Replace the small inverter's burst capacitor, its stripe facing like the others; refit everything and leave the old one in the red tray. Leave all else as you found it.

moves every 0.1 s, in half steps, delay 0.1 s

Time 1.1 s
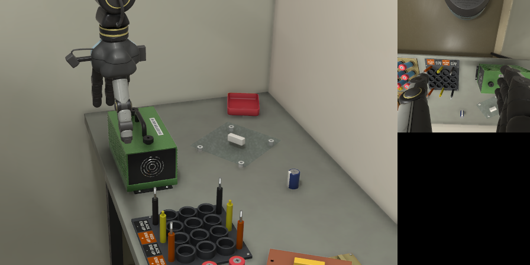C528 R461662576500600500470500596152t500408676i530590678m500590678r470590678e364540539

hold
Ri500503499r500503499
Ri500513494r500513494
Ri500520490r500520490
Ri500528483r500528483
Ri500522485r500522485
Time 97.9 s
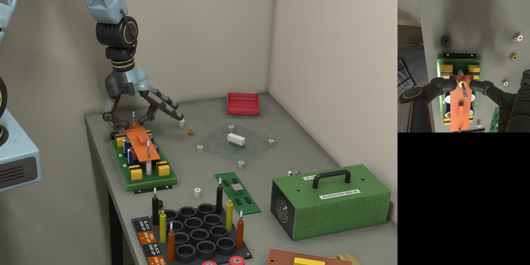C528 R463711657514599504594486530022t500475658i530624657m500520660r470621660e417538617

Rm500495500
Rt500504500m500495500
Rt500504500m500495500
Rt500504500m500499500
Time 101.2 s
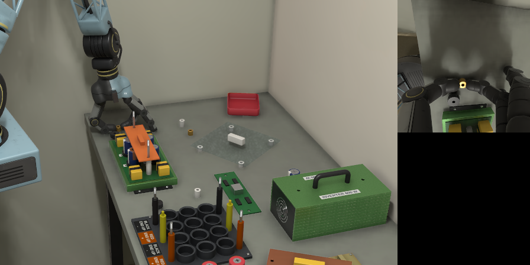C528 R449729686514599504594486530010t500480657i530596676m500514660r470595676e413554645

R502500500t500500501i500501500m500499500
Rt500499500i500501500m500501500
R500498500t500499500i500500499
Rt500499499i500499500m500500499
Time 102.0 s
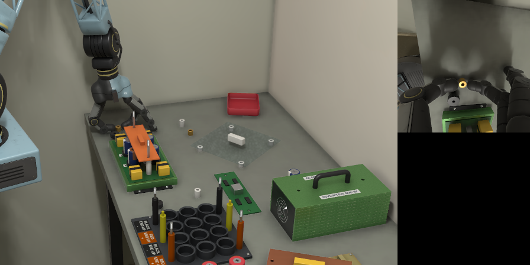C528 R449729686514599504594486530022t500475657i530599674m500520660r470598674e413553644

R500462500t500495500i500520488m500507500r500518489
R502434498t500499500i500515489r500513491
R503412492t500501500r500511492
R510396474
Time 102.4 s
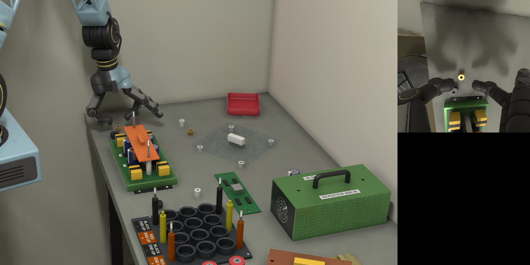C528 R449720685514599504594486530034t500470658i530619662m500527660r470617663e412549639

R518398455500500502500i500505496r500505496
R531414433r500502498
R538434414499500504500i500505496
R544456399r500503497
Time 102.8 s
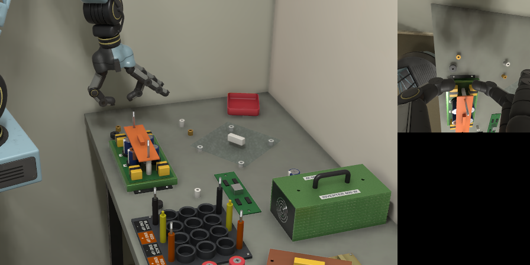C528 R453701675513599505594486530033t500471658i530623659m500527660r470622659e409537619

R547474392
R548490390498500502500
R547500394i500502498
R541514405496500503500
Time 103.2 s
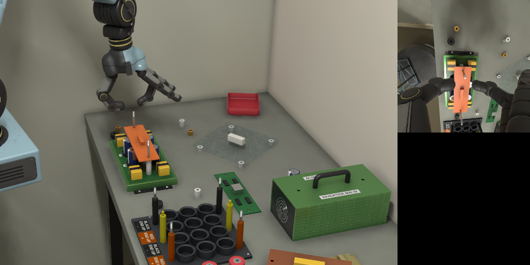C528 R462696654511599504594488530033t500471658i530623659m500527660r470622659e410531603

R533524422
R521532450
R512534474
R503522492500500500500
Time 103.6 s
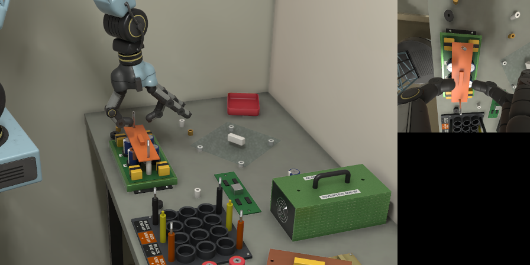C528 R468702640510599503595489531033t500471658i530623659m500527660r470622659e417532600

hold
hold
hold
hold
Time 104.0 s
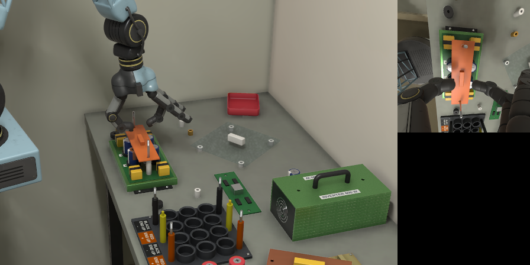C528 R468703639510599503595489531033t500471658i530623659m500527660r470622659e418532600

hold
hold
R503514493t500504500i500502498m500497500r500503497
R504526489500502500500t500505500m500495500
R504536487
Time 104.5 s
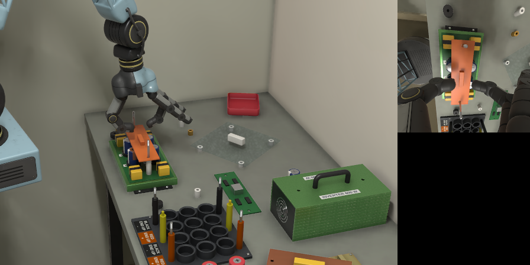C528 R468704639510599503595489531030t500472658i530622659m500526660r470622660e418533601

R503534492500502500500t500504500m500495500r500503497
R501528494m500495500
R500520498t500503500m500495500
R500510500t500503500m500495500
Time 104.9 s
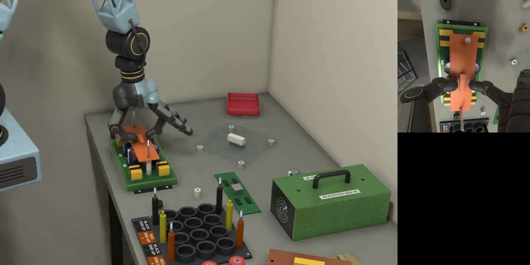C528 R469711637510599503595490530019t500477658i530622659m500519660r470621660e424536605

Rt500504500m500495500
Rm500495500
Rt500504500m500495500
Rt500504500m500495500
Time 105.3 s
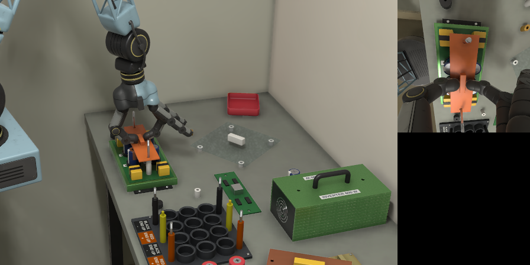C528 R469711637510599503595490530011t500480658i530622659m500514660r470621660e424536605

Rt500499500m500499500
Rt500505497i500501499m500491495r500502498
Rt500510493i500497502m500482488r500498501
Rt500515491i500493505m500476483r500495504
Ri500492506r500493505
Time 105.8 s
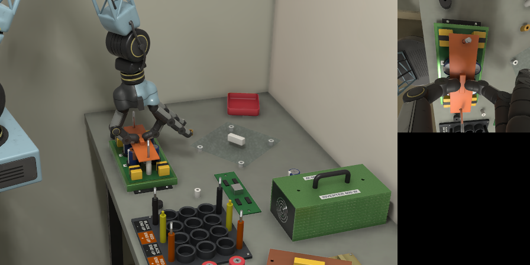C528 R469712637510599503595489530006t500482657i530616665m500511659r470615665e424537606

Rt500516492i500495504m500477485r500495504
Ri500498501r500497502
R500498500
R500494500i500499500m500476485r500499500
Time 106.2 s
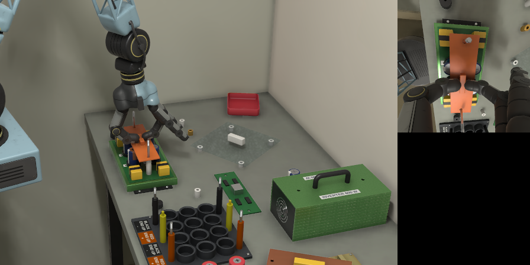C528 R469711637510599503595490530005t500483657i530608670m500511659r470607671e424536605

R500484500t500515491i500495503r500501499
R500474500i500493504
R500466500
R500464498
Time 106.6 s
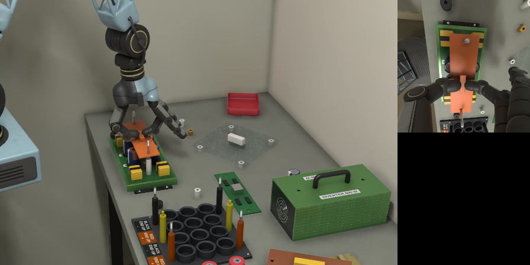C528 R469707637510599503595489530005t500483657i530603673m500511659r470603673e421534602

R500464500i500496502m500476484
R500464500
R500460500
R500454500i500497501
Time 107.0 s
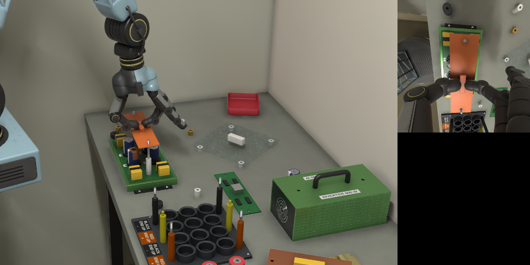C528 R469700637510599503595489530005t500483657i530599675m500511659r470603673e415531597

R500438502
R501426510500498500500
R501438536500490500500i500497501
R503466564500482500500
